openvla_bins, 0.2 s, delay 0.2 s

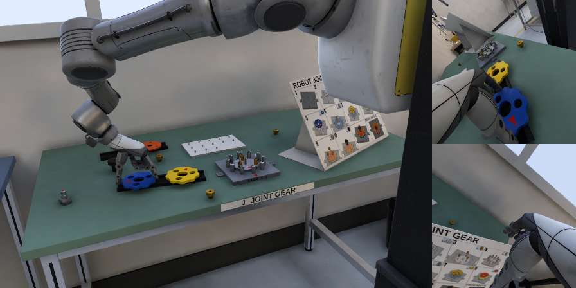R 508 -347 1229, 5 93 37, -35 -33 88, 104, tips 9 -10 133, 25 112 135, 7 113 135, -11 113 131. L -240 106 1092, 5 93 37, -97 13 -19, 67, tips 9 6 134, 17 -106 135, 7 -47 77, -11 -43 68. Base. Camera 514, -5 -93 -37

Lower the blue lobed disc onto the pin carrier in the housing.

128 128 128 128 128 128 255 128 128 128 128 128 128 128 128 128 128 128 128 128 125 127 128 128 128 128 128 128 128 128 128 128 128 128 126 128 127 126 128 128 128
